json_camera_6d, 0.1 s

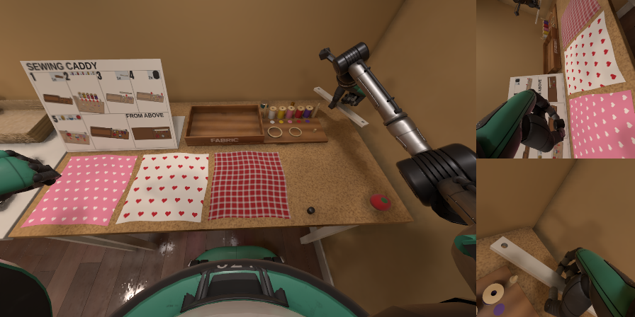R 384 -198 613, 0 57 82, 91 -34 24, 12, tips 18 28 106, 18 65 108, 6 45 63, -10 43 56, -22 42 51. L -444 51 366, -35 10 93, -79 50 -35, 6, tips 15 -33 124, 15 -62 125, 7 -45 65, -10 -42 58, -22 -41 53. Base. Camera 1295, 0 -57 -82
{"right": {"position": [0.384, -0.198, 0.613], "rotation": [-0.414, -0.751, 0.514, 0.910, -0.339, 0.237], "gripper": 0.012, "thumb": [0.018, 0.028, 0.106], "index": [0.018, 0.065, 0.108], "middle": [0.006, 0.045, 0.063], "ring": [-0.010, 0.043, 0.056], "little": [-0.022, 0.042, 0.051]}, "left": {"position": [-0.444, 0.051, 0.366], "rotation": [0.501, 0.860, 0.096, -0.790, 0.500, -0.354], "gripper": 0.006, "thumb": [0.015, -0.033, 0.124], "index": [0.015, -0.062, 0.125], "middle": [0.007, -0.045, 0.065], "ring": [-0.010, -0.042, 0.058], "little": [-0.022, -0.041, 0.053]}, "base": [0.000, 0.000, 0.000]}

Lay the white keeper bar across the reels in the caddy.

{"right": {"position": [0.369, -0.202, 0.615], "rotation": [-0.526, -0.702, 0.479, 0.850, -0.431, 0.302], "gripper": 0.000, "thumb": [0.018, 0.032, 0.105], "index": [0.019, 0.059, 0.105], "middle": [0.006, 0.045, 0.063], "ring": [-0.010, 0.044, 0.056], "little": [-0.022, 0.042, 0.051]}, "left": {"position": [-0.444, 0.051, 0.365], "rotation": [0.501, 0.860, 0.096, -0.790, 0.500, -0.354], "gripper": 0.000, "thumb": [0.016, -0.038, 0.122], "index": [0.016, -0.055, 0.124], "middle": [0.007, -0.045, 0.065], "ring": [-0.010, -0.042, 0.058], "little": [-0.022, -0.041, 0.053]}, "base": [0.000, 0.000, 0.001]}
